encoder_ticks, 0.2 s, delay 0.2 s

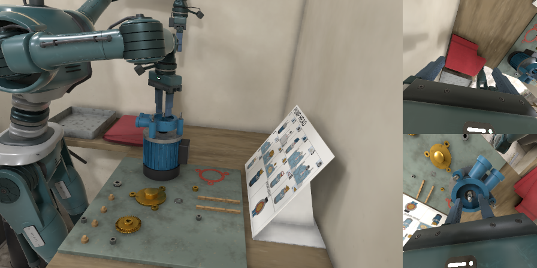R joints 102 19 -98 105 -80 84 46, 389 -16 240, 0 -1 -100, -64 77 -1, 37. L joints -25 129 31 92 125 -89 20, 440 373 396, 0 0 -100, 0 -100 0, 110. Torso joints 467. Base. Camera 394 -969 553, 12 92 -38, 99 -10 8
3206,2259,931,3242,1137,3000,2566,37,1759,3519,2401,3091,3469,1039,2281,110,467,0,0,2048

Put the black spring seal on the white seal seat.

3282,2345,970,3394,1216,3029,2715,40,1758,3519,2401,3092,3468,1041,2281,110,468,0,0,2048
